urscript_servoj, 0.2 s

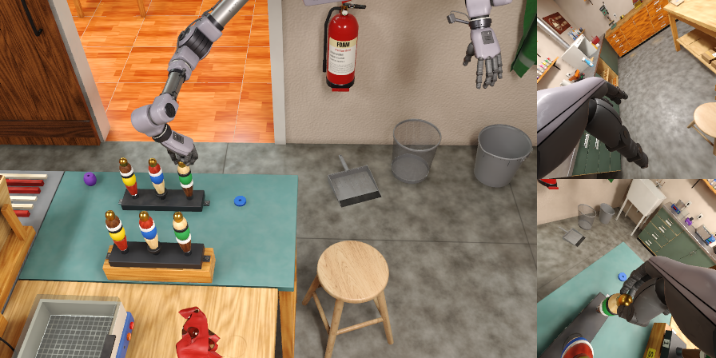R joints 13 53 64 79 -95 -106, 362 -605 216, -2 -15 -99, 7 99 -15, 20, tips 13 29 124, 22 63 125, 5 65 125, -11 40 59, -27 38 55. L joints 4 74 125 -122 71 -144, 418 341 433, 0 0 -100, -100 0 0, 96, tips 15 12 123, 26 -105 124, 5 -106 125, -16 -106 122, -40 -102 103. Torso joints 801. Base. Camera 1669 -507 1482, -67 10 -73, 19 98 -5
servoj([0.2201, 0.9290, 1.1216, 1.3707, -1.6590, -1.8429]) # right
rq_move(203) # right
set_thumb([0.013, 0.029, 0.124]) # right
set_index([0.022, 0.063, 0.125]) # right
set_middle([0.005, 0.065, 0.125]) # right
set_ring([-0.011, 0.040, 0.059]) # right
set_little([-0.027, 0.038, 0.055]) # right
servoj([0.0619, 1.2953, 2.1846, -2.1295, 1.2448, -2.5171]) # left
rq_move(0) # left
set_thumb([0.015, 0.012, 0.123]) # left
set_index([0.026, -0.105, 0.124]) # left
set_middle([0.005, -0.106, 0.125]) # left
set_ring([-0.016, -0.106, 0.122]) # left
set_little([-0.040, -0.102, 0.103]) # left
set_torso([0.801])
set_base([0.000, 0.000, 0.0000])

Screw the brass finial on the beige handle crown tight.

servoj([0.0949, 0.9993, 1.2145, 1.4951, -1.4616, -1.5782]) # right
rq_move(244) # right
set_thumb([0.021, 0.070, 0.103]) # right
set_index([0.020, 0.041, 0.116]) # right
set_middle([0.005, 0.042, 0.113]) # right
set_ring([-0.011, 0.041, 0.058]) # right
set_little([-0.027, 0.039, 0.053]) # right
servoj([0.0648, 1.2915, 2.1841, -2.1311, 1.2484, -2.5193]) # left
set_base([0.000, 0.000, -0.0002])
